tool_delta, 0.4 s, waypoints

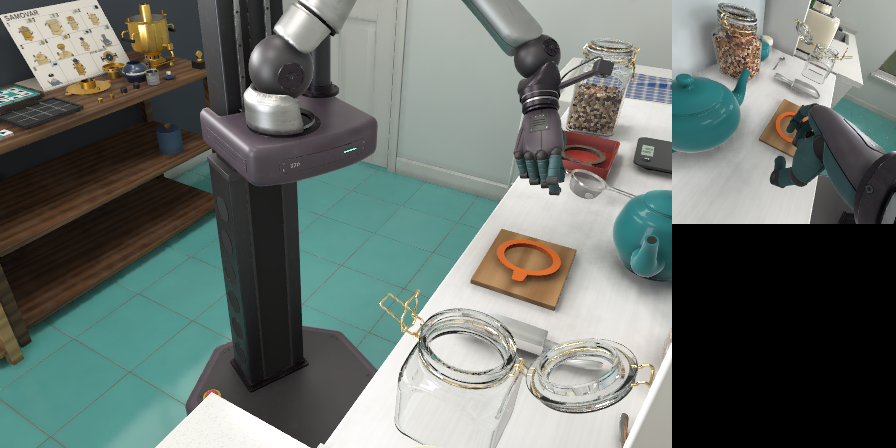R 380 448 810, 31 93 -19, -43 -4 -90, 25, tips 16 19 107, 16 75 107, 6 43 73, -10 40 65, -21 39 59. Base. Camera 543, 0 54 84, 100 0 0

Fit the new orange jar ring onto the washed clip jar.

R463660543503497511502t500499499i500502500m500500501r500500500l500500501 B500500500
